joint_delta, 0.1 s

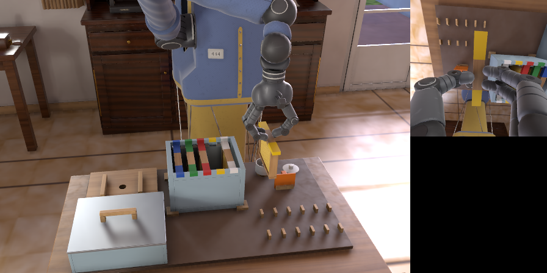R joints 129 12 -120 87 -71 38 -109, 818 12 265, 1 0 -100, 1 -100 0, 15, tips 0 -20 159, 15 17 160, -15 17 160. Torso joints 508. Base. Camera 1803 -281 893, -84 9 -53, 11 99 -1

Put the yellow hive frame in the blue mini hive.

R523542497546491504496485t500504498i500497499m500498499
